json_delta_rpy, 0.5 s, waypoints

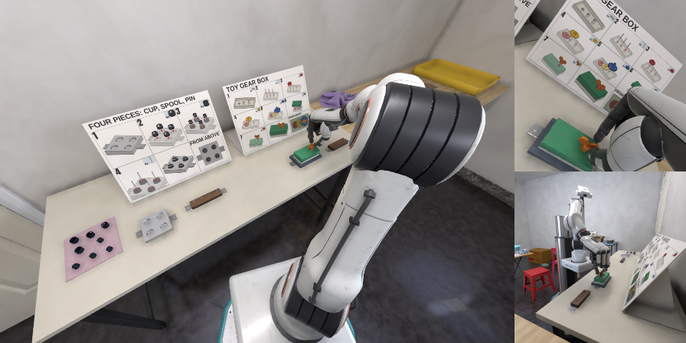R 582 -268 78, 7 -1 -100, 96 26 7, 2, tips 21 50 176, 23 83 178, 9 62 105, -14 57 94, -30 56 84. Base. Head -15 49. Camera 17 135 622, 64 -17 -75, -25 -97 0

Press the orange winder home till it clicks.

{"arm": {"position": {"x": -14.5, "y": 4.9, "z": 16.2}, "rotation": {"roll": -1.0, "pitch": -0.3, "yaw": 0.0}, "thumb": {"thumb_x": 0.0, "thumb_y": -0.1, "thumb_z": 0.1}, "index": {"index_x": -0.5, "index_y": 0.1, "index_z": -0.1}, "middle": {"middle_x": 0.0, "middle_y": 0.0, "middle_z": 0.1}, "ring": {"ring_x": -0.1, "ring_y": -0.4, "ring_z": -0.8}, "little": {"little_x": 0.4, "little_y": 0.0, "little_z": 0.2}}, "base": {"forward": -0.1, "left": 0.0, "turn_left": 0.0}}
